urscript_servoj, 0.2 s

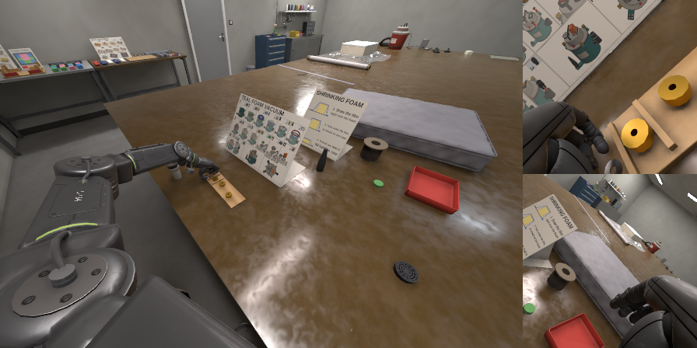R joints 141 72 -118 101 94 -58 19, 547 -346 388, 25 5 -97, 95 20 26, 81, tips 13 -10 103, 18 89 104, 3 90 105, -11 90 102, -24 88 86. L joints 68 70 -92 61 126 -38 -52, 538 512 7, 0 0 -100, -92 38 0, 17, tips 14 -19 90, 14 -60 91, 5 -36 62, -8 -34 56, -18 -32 50. Torso joints 752. Base. Head 27 43. Camera 127 38 568, 65 33 -68, 45 -89 0
servoj([2.4603, 1.2550, -2.0561, 1.7641, 1.6322, -1.0086, 0.3233]) # right
rq_move(0) # right
set_thumb([0.013, -0.010, 0.103]) # right
set_index([0.018, 0.089, 0.104]) # right
set_middle([0.003, 0.090, 0.105]) # right
set_ring([-0.011, 0.090, 0.102]) # right
set_little([-0.024, 0.088, 0.086]) # right
servoj([1.1781, 1.2206, -1.6022, 1.0729, 2.1952, -0.6577, -0.9087]) # left
rq_move(201) # left
set_thumb([0.014, -0.019, 0.090]) # left
set_index([0.014, -0.060, 0.091]) # left
set_middle([0.005, -0.036, 0.062]) # left
set_ring([-0.008, -0.034, 0.056]) # left
set_little([-0.018, -0.032, 0.050]) # left
set_torso([0.752])
set_base([0.000, 0.000, 0.0000])
set_head([0.4712, 0.7502])

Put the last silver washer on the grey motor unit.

servoj([2.4599, 1.2539, -2.0562, 1.7638, 1.6321, -1.0083, 0.3238]) # right
set_middle([0.003, 0.089, 0.105]) # right
servoj([1.1645, 1.2116, -1.5974, 1.0600, 2.2049, -0.6519, -0.9223]) # left
rq_move(200) # left
set_ring([-0.008, -0.033, 0.056]) # left
set_little([-0.017, -0.032, 0.049]) # left
set_base([0.000, 0.000, 0.0001])
set_head([0.4701, 0.7502])
